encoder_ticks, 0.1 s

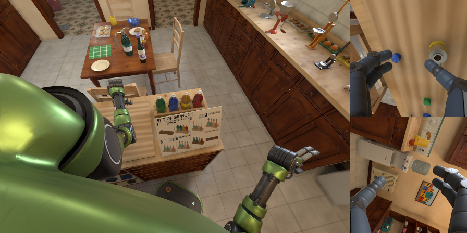R joints 9 -6 121 -34 -92 20, 514 -436 300, 64 -73 -24, 42 7 90, 80, tips 0 -49 146, 12 48 147, -12 48 147. L joints 46 25 69 -15 -113 -26, 449 626 118, 24 19 -95, -89 -34 -29, 54, tips 0 36 145, 12 -35 146, -12 -35 147. Torso joints 793. Base. Camera 95 32 934, 47 24 -85, 45 -89 0
2147,1974,3430,1659,997,2270,80,0,-49,146,12,48,147,-12,48,147,2567,2335,2838,1881,759,1754,54,0,36,145,12,-35,146,-12,-35,147,793,0,0,2048

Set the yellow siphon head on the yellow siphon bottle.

2147,1974,3430,1659,997,2270,80,0,-48,146,12,49,147,-12,49,147,2572,2340,2817,1810,758,1604,54,0,36,145,12,-35,146,-12,-35,147,793,0,0,2048
